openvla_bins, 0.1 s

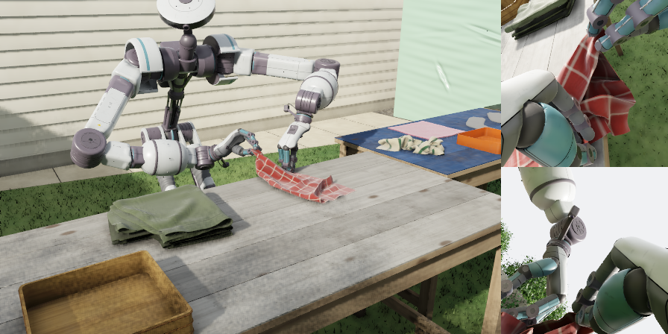R 20 -68 1677, 70 33 -64, 36 -93 -8, 0, tips 19 51 153, 31 61 154, 6 63 155. L 152 -3 1697, 10 90 43, 59 -40 70, 5, tips 22 -45 153, 30 -70 155, 6 -71 155. Base. Camera 1383, -2 -94 -33

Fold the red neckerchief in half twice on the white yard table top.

119 128 122 133 128 125 0 128 128 128 128 128 128 128 128 128 128 128 128 128 128 128 14 128 128 128 128 128 128 128 128 128 128 128 128
